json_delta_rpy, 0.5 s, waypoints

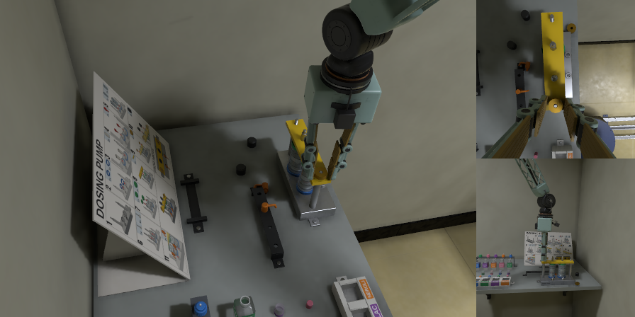R 311 -634 168, 0 0 -100, -98 18 0, 37. Base. Camera 658 -42 885, -18 -66 -73, -98 22 4

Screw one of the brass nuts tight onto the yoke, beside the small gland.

{"arm": {"position": {"x": 0.3, "y": -0.1, "z": 0.8}, "rotation": {"roll": 0.0, "pitch": 0.0, "yaw": -4.9}, "grip": 0.10}, "base": {"forward": -0.4, "left": 0.0, "turn_left": 0.0}}
